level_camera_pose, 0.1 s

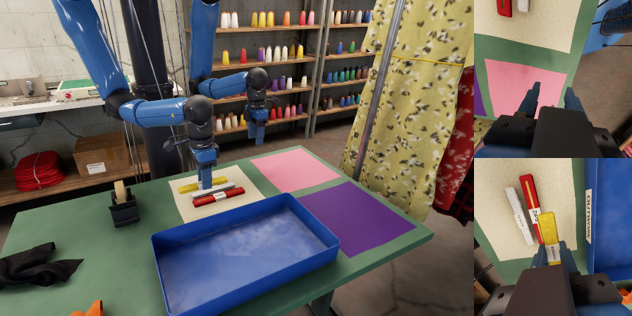R -100 442 645, 0 100 0, 42 0 -91, 27. L 68 426 915, 0 100 0, -42 0 91, 50. Base. Camera 548, 0 49 87, 100 1 0
R475610411500600500542500409027 L517606479500600500458500591050 B500500500

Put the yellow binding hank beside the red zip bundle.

R480614418500600500542500409025
